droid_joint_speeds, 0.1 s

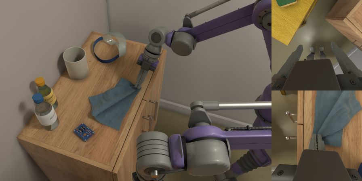R joints 46 26 128 32 74 -98, 399 -501 833, 42 16 -89, 68 -70 20, 2. L joints -21 37 81 -3 82 21, 564 -46 975, 0 0 -100, 0 -100 0, 80. Torso joints 271. Camera 680 132 1686, -24 -56 -79, -92 38 1

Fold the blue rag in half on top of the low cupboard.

[0.00, 0.13, -0.01, -0.01, 0.22, 0.10, 1.00, 0.00, -0.02, 0.01, 0.00, 0.00, 0.00, 0.00, 0.000]
